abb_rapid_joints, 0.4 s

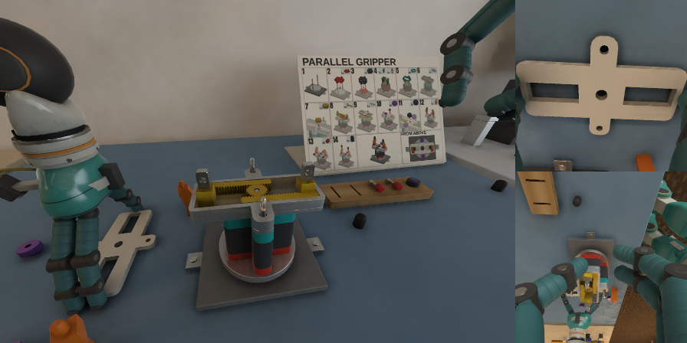R joints 69 95 -47 128 -65 76 46, 344 -250 223, 0 31 -95, -100 -8 -2, 24, tips 0 -21 145, 12 20 147, -12 20 147. L joints 67 53 -67 109 -108 84 70, 416 166 11, 0 0 -100, 100 3 0, 126, tips 0 82 141, 12 -81 142, -12 -81 142. Torso joints 473. Base. Head -9 30. Camera 197 -15 249, 85 -14 -51, -16 -99 0
T_ROB_R: MoveAbsJ [69.1,95.3,-47.5,127.7,-65.5,75.7,45.9], vmax, fine, tool0;
T_ROB_R: g_MoveTo 24.3;
T_ROB_R: Set_thumb [0.0,-21.5,145.0];
T_ROB_R: Set_index [11.5,19.6,146.5];
T_ROB_R: Set_middle [-11.5,20.3,146.6];
T_ROB_L: MoveAbsJ [67.0,53.5,-67.2,108.8,-108.4,84.0,69.9], vmax, fine, tool0;
T_ROB_L: g_MoveTo 126.1;
T_ROB_L: Set_thumb [0.0,82.3,141.2];
T_ROB_L: Set_index [11.5,-81.1,142.2];
T_ROB_L: Set_middle [-11.5,-81.0,142.3];
Set_torso [473.0];
Set_base [0.0,0.0,0.0];
Set_head [-9.3,30.5];

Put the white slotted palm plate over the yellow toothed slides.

T_ROB_R: g_MoveTo 24.4;
T_ROB_R: Set_thumb [0.0,-21.6,145.0];
T_ROB_R: Set_index [11.5,19.7,146.5];
T_ROB_R: Set_middle [-11.5,19.5,146.4];
T_ROB_L: MoveAbsJ [69.7,55.1,-66.8,110.7,-105.5,85.2,70.8], vmax, fine, tool0;
T_ROB_L: Set_thumb [0.0,75.0,144.6];
T_ROB_L: Set_index [11.5,-74.6,145.0];
T_ROB_L: Set_middle [-11.5,-75.1,144.9];
Set_base [0.0,0.1,0.0];
Set_head [-9.2,30.5];
